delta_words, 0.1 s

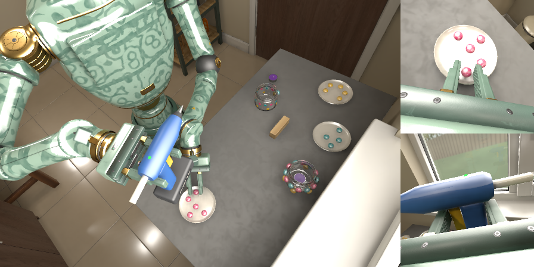R -128 418 191, 93 0 -37, -37 0 -93, 51. L -144 803 276, -1 70 -71, -100 0 1, 24. Base. Camera 1625, -13 84 52, 99 16 0

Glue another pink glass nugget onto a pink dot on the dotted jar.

R up 1 close 2 L right 0 tipaway 0 close 9 B500500500
